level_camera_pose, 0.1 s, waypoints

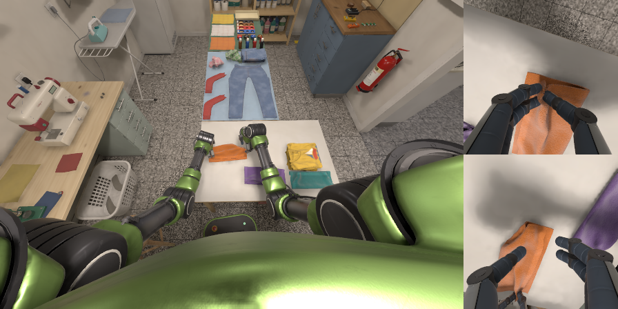R 83 836 479, 0 100 -7, 50 -6 -86, 45, tips 0 -32 145, 12 31 146, -12 31 146. L -135 902 457, 7 98 -17, -25 18 95, 0, tips 0 11 145, 12 -6 147, -12 -5 146. Base. Head -9 63. Camera 1763, 0 89 45, 100 0 0
R521709370500600493550494414045t500500500i500500500m500500500 L466725364507598483475518595000t500500500i500500500m500500500 B500500500 E500500

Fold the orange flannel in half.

R521708369501600494550495414045i500501500m500501500 L466726364507598484475517595000t500473485i500521489m500521489 E498500
